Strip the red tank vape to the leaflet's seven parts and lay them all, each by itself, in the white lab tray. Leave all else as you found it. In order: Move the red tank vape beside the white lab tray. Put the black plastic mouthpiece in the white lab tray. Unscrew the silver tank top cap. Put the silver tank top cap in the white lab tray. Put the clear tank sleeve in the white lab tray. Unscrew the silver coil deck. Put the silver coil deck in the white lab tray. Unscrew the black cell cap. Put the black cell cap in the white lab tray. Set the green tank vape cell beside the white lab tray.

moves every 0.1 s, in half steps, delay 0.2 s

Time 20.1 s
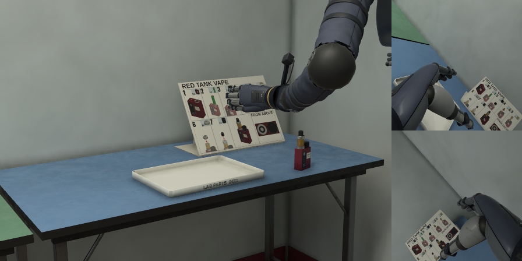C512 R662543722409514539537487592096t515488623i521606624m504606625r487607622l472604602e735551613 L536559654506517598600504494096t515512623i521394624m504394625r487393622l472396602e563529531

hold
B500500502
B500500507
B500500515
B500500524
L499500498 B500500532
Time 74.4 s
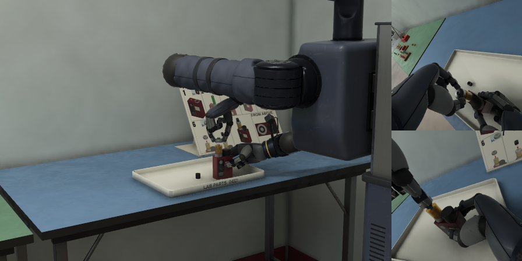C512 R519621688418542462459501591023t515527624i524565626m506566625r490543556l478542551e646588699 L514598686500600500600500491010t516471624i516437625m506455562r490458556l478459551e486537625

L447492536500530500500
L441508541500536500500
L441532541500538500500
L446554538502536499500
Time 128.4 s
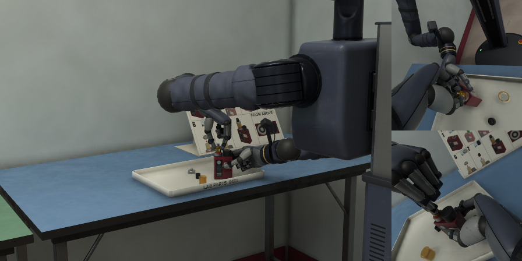C512 R520622686409542498499500600023t516527624i524565626m506566625r490543556l478542551e639603687 L514606685500600500403500526003t515467624i516442626m507456571r490459563l479460557e481555619

L497500499502424499500m500500497r500500497l500500498e452502433
L497500499502410499500m500500497l500500498
L499498498500404500500m500500497r500500497l500499498
R502500499 L500500500500406500500
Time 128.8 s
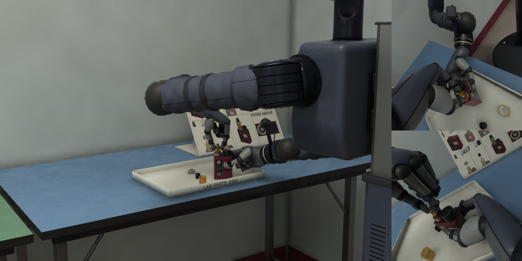C512 R519621686409542498498500600023t516527624i524565626m506566625r490543556l478542551e639603687 L514606685500600500403500475003t514467624i516442626m507456568r491460560l479460554e472555607

L500500500502410499500m500500497r499499497l500499498e471468450
L500498500503416501500
L499498498502422499500e487476473
L499498498500424500500t504485495m500499498r500499499l500500499
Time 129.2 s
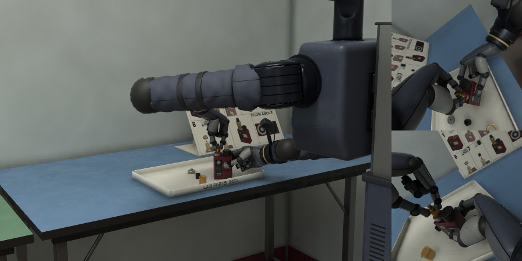C512 R519622686409542498498500600023t516527624i524565626m506566625r490543556l478542551e639603687 L514606685500600500433500426003t514467624i516442626m507456565r490459557l478459552e466552598

L500500500500420500500
L500500500500418500500
Rt504531488i497482494m499487495 L500500500500414500500
L498500501500406500500
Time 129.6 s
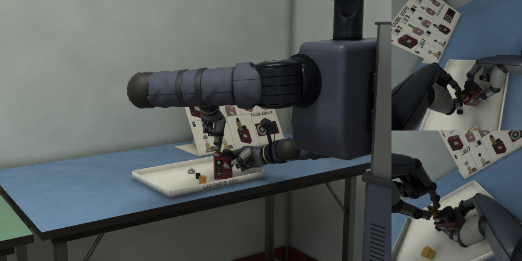C512 R519621686409542498498500600023t515527624i524565626m506566625r490543556l478542551e639603687 L514606685500600500491500400004t515467624i516442626m507455563r490458556l478458551e465548596

L498500501500398500500
L500500500500396500500
L500498500498398501500e550512578
L500498500498398501500
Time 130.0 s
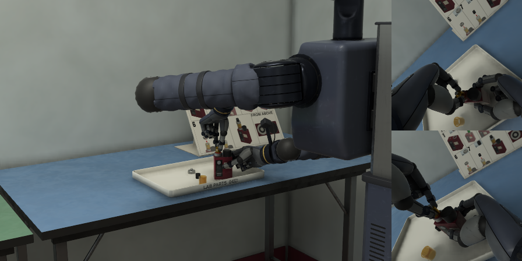C512 R520621686409542498498500600023t515527624i524565626m506566625r490543556l478542551e639603687 L514606685501600501559500419004t515467624i516442626m507455563r490458556l478458551e471553607

L502498499498402501500e559486577
L502496499498412501500e550450566
L502494499498436501500e541448550
L502492499498462501500e526466529
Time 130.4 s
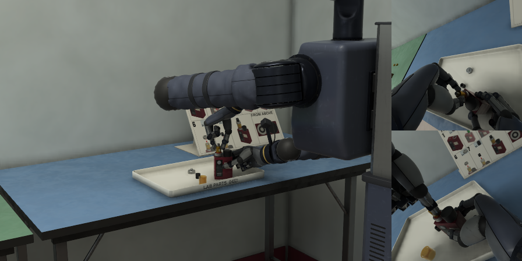C512 R520621686409542498498500600023t515527624i523565626m506566625r490543556l478542551e639603687 L514606686500600501597500477004t516467624i516442626m507455563r490458556l478458551e482550622

L499492498498482501500e513482514
Le506490506
hold
hold
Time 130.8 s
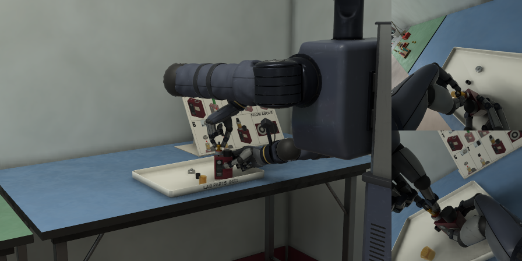C512 R520622686409542499499500600023t515528624i523565626m506566625r490543556l478542551e639603687 L514605685499600500600501495004t516467624i516442626m507455563r490458556l478458551e486546625

hold
L500486500e497478499
Re501506502 L498474501500502500500e497460499
L492470502500512500500e490462490
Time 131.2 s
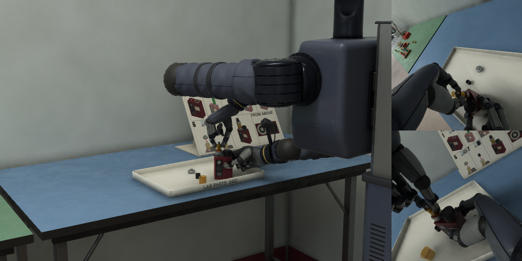C512 R520621686409542499498500600023t515528624i523565626m506566625r490543556l478542551e639603687 L514604685500600500600500494004t516467624i516442626m507455563r490458556l478458551e486545625

L485474502499522498500e483470482
L478486501499530498500
L476494502500536500500
L475500505500538500500
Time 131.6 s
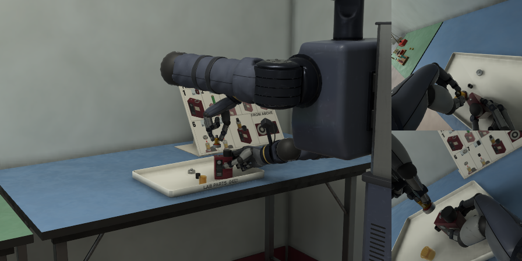C512 R520621686409542498498500600023t515528624i523565626m506566625r490543556l478542551e639603687 L512599686500600500599500484004t516467624i516442626m507455563r490458556l478458551e484538624

L475502505500536500500
L474502503500536500500
L474500503500538500500
L472500504500538500500
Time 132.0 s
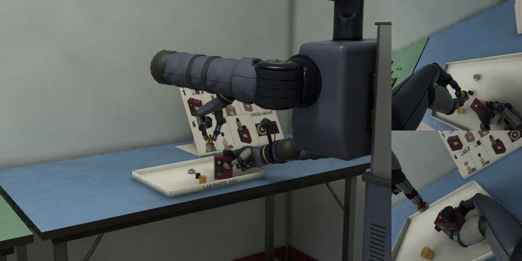C512 R520621686409542498498500600023t515527624i523565626m506566625r490543556l478542551e639604687 L506599687500600499589500455004t516467624i516442626m507455563r490458556l478458551e476536615

L472500504502536499500
L474500503502536499500
L475500505500536500500
L475504505500536500500
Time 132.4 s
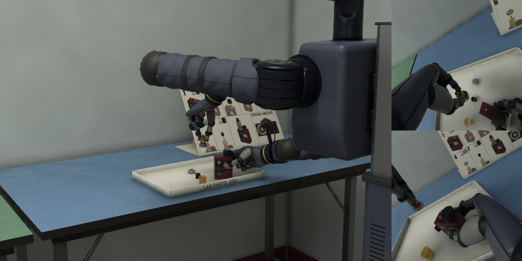C512 R520621686409542498498500600023t515527624i523565626m506566625r490543556l478542551e639604687 L500599688500600500573500432004t516467624i516442626m507455563r490458556l478458551e471536607

L474506503500538500500t501485495i503515494r500499500
L474510503502538499500
L474514503502536499500
L474518503500536500500
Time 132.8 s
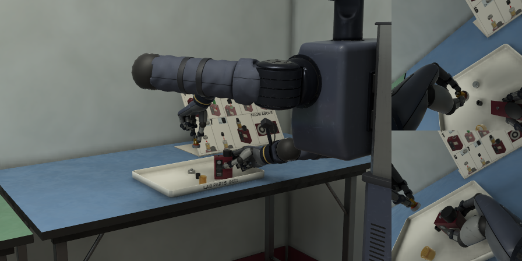C512 R520621686409542498498500600023t515527624i523565626m506566625r490543556l478542551e639604687 L495600689500600499552500414004t515467624i517442626m507455563r490457556l478458551e466538599

L474520503500536500500
L475522505500538500500
Re499500498 L472524504500538500500e493504483
L474524503500536500500
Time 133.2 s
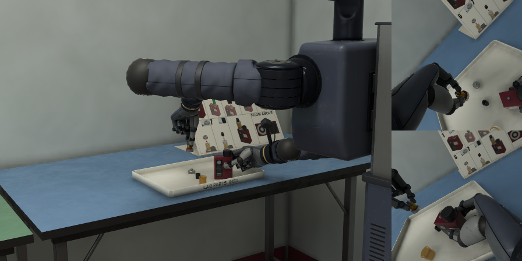C512 R520621686409542498498500600023t515527624i523565626m506566625r490543556l478542551e639604687 L489605690499600499527499404004t515467624i517442626m507455563r490457556l478458551e464540594

L474520503500536500500
Rm500486494 L475522505500538500500
L475524505500536500500
L477538504500532500500
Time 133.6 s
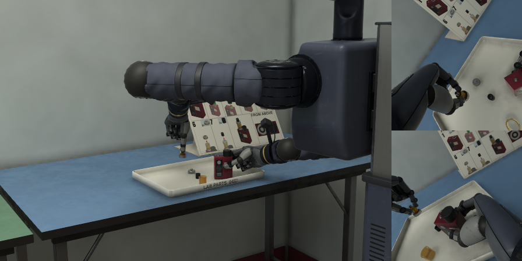C512 R520621686409542498498500600023t515527624i523565626m506566625r490543556l478542551e639604687 L484610691499600499500499400004t515467624i517442626m507455563r490457556l478458551e463542592

L483552503502526499500
L489556502502516499500
L496550500
L500536500501500502500e504514507
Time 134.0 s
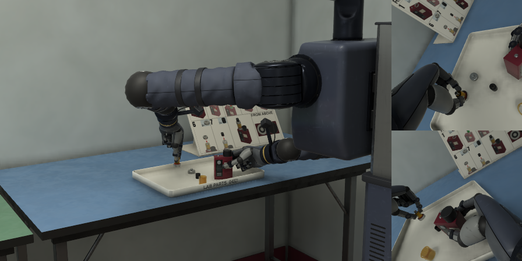C512 R520622686409542498498500600023t515527624i523565626m507566625r490543556l478542551e639604687 L480620692500600499481499402004t515467624i517442626m507455563r490457556l478458551e464550593

L500524500t503485495e502502503
L500512500
hold
hold
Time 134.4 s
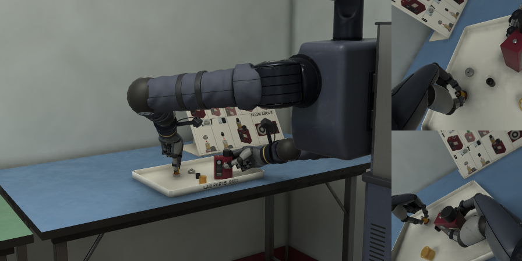C512 R520622686409542498498500600023t516527624i524565626m507566625r490543556l478542551e639604687 L480625692499600500481500402004t515467624i517442626m507455563r490457556l478458551e465551594

hold
hold
L502500499
hold
hold
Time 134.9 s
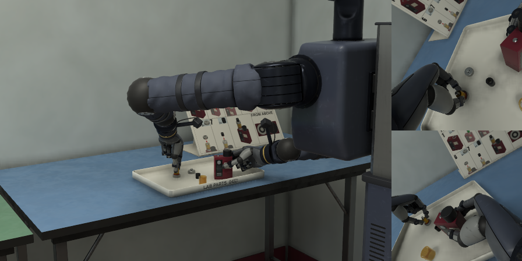C512 R520622686409542498498500600023t516527624i524565626m507566625r490543556l478542551e639604687 L480625692499600500481500402004t515467624i517442625m507455563r490457556l478458551e465552594

hold
Lt501492498i500507498
Lt499500500i500501500
Lt500502500i500499500
L500498500t500503500i500498500
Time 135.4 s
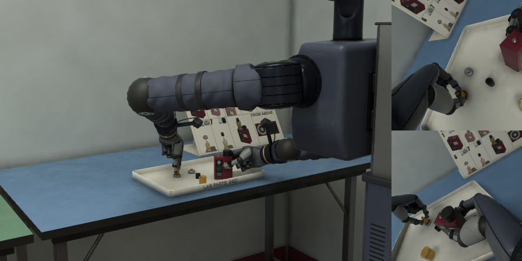C512 R520622686409542498498500600023t516527624i524565626m507566625r490543556l478542551e639604687 L480625692499600500481500402004t515468624i516441626m507455563r490457556l478458551e465552594

L500488500500504500500t501503500i500496500
L502474499500508500500t500507500i499490500m500500502r500501502l500501501
L502452499500514500500t500509500i499488499m500503504r500502504l500501504
L503436498500522500500t500507500m500502508r500501503l500501503
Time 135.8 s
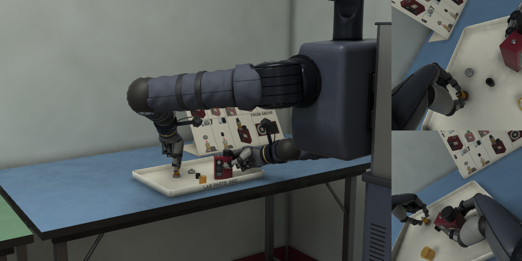C512 R520622686409542498498500600023t516527624i524565626m507566625r490543556l478542551e639604687 L480624692499600500480500402010t515471624i516438626m507455563r490457556l478458551e465551594

L511436498500528500500m500502508r500501506l501501505
L520448498500534500500t500501500m499500506r500501505
L524460498499534498500m499499504l500500503
L523468496499532498500r500500502l500500502
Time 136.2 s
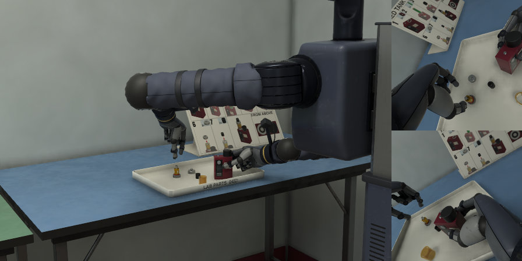C512 R520622686409542498498500600023t516527624i524565626m507566625r490543556l478542551e639604687 L482610691499600500460500408021t515479624i515427625m507458572r490459563l478460557e464548593

L519478496500526500500r500500502
L511486498498516501500e503492510
L504494500498508501500m500500501l501500501e502490508
L503498501500502500500
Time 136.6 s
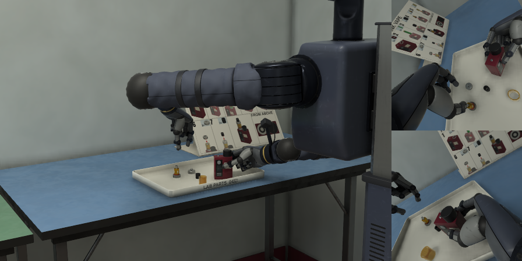C512 R520622686409542498498500600023t516527624i524565626m507566625r490543556l478542551e639604687 L486606691499600500444500417022t515479624i516427625m506457574r490460565l478460558e464548594

Ll500501501
hold
hold
Lt500503501i500495502m500500504
Lt500513502i501485502m499497520
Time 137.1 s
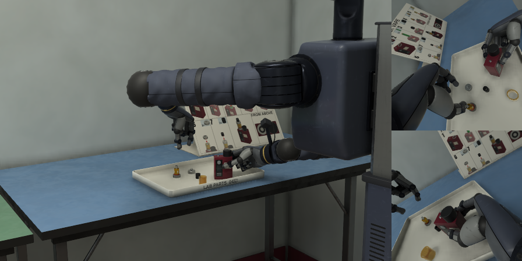C512 R520622686409542498498500600023t516527624i524565626m507566625r490543556l478542551e639603687 L486605691499600500443499418022t515479624i516427625m506457574r490460566l478461560e465547595

Lt500525501i504478501m499476542
Lt500528498i506476498m499445545
Lt500521497i504484498m501446530
Li505489498m501459509
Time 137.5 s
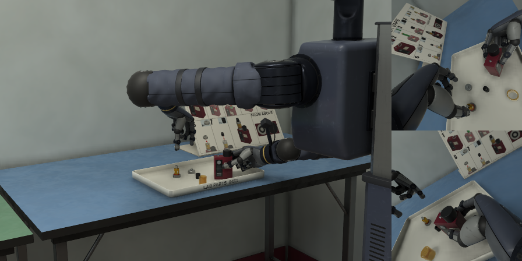C512 R520622686409542498498500600023t516527624i524565626m507566625r490543556l478542551e639603687 L486605691499600500443499418066t515502626i519405626m505436616r490460566l478461560e465547595

Lm501482500
hold
hold
L506498499500506500500t500487502i500509501m500510500
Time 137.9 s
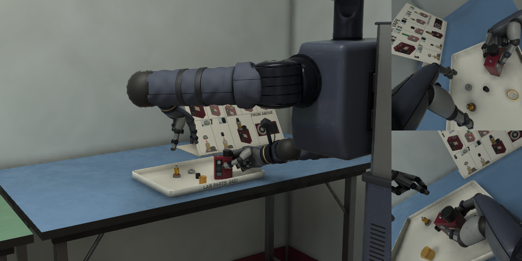C512 R520622686409542498498500600023t516527624i524565626m507566625r490543556l478542551e639603687 L486605691499600500443499418096t515512623i524395625m506395625r490460566l478461560e465547595

L512496497500512500500t500483502i500512501m500512500
L523494496500522500500t500485501i500512500m500512500
L532492495500530500500t500490499i500509499m500512500
L537490497500536500500t500491499i500510499m500512500
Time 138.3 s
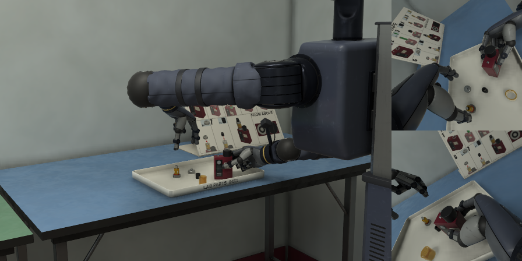C512 R520622686409542498498500600023t516527624i524565626m507566625r490543556l478542551e639603687 L489604690499600500436499423076t515497625i524407626m506405625r490460566l478461560e465548596

L539490496500538500500t500487500i500512500m500512500
L538490494499536498500t500487500i500513500m501512500
L538492494499536498500t500489500i500512500m501512500
L541492495500536500500t500498500i500502500m500502500e513498527
